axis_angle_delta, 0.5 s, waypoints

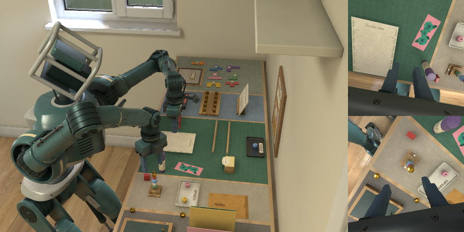R 349 20 151, 0 0 -100, 46 89 0, 60. L 348 256 166, 0 0 -100, 19 -98 0, 27. Base. Camera 853 -1018 1104, -31 78 -54, 93 36 -2

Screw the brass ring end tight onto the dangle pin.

right position: 0.7 -10.5 4.7; rotation: -0.16 0.81 0.57 0.1
left position: 0.0 0.0 0.0
base: 0.0 0.0 0.0
